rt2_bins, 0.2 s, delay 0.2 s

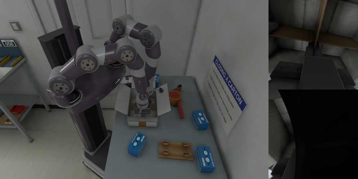R 318 77 53, 0 -1 -100, 87 50 -1, 6. L 292 186 55, 0 0 -100, -50 87 0, 6. Base. Camera 654 -474 868, -43 61 -66, 83 55 -4

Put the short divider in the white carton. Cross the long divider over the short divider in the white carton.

0 128 128 128 128 128 128 254 128 127 130 128 128 128 255 128 128 128
